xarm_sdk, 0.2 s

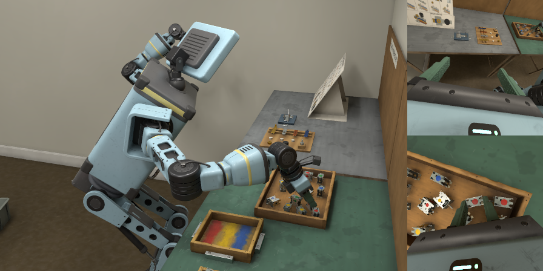R 615 -437 37, 50 12 -85, 24 -97 0, 35. L 253 513 302, 72 -41 -56, -50 -86 -1, 110. Base. Camera 307 -1694 791, -3 92 -38, 100 3 -1
right.set_servo_cartesian([614.8, -437.3, 37.2, 179.8, -31.3, 14.2])
right.set_gripper_position(271)
left.set_servo_cartesian([253.2, 513.0, 301.7, -178.5, -55.7, -31.6])
left.set_gripper_position(850)
base.move(0.0, 0.0, 0.0)

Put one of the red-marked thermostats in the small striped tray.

right.set_servo_cartesian([614.8, -437.3, 48.2, 179.9, -31.2, 14.3])
right.set_gripper_position(218)
left.set_servo_cartesian([253.3, 513.0, 301.7, -178.5, -55.7, -31.5])
base.move(-0.1, 0.0, 0.0)
